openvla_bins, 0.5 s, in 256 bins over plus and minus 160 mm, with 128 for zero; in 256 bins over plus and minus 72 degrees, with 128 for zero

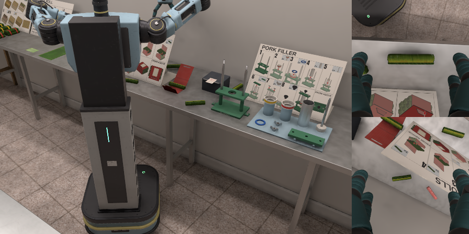R -60 -551 1772, -2 91 42, -100 -4 5, 112, tips 19 -66 131, 19 66 131, -19 66 131, -19 -66 131. L -433 -296 1850, 0 84 55, -85 -29 44, 112, tips 19 66 131, 19 -66 131, -19 -67 131, -19 66 131. Base. Camera 1639, 0 -83 -55

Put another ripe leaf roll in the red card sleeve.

158 169 206 128 123 125 255 128 128 128 128 128 128 128 128 128 128 128 128 128 128 128 128 128 128 255 128 128 128 128 128 128 128 128 128 128 128 128 128 128 128
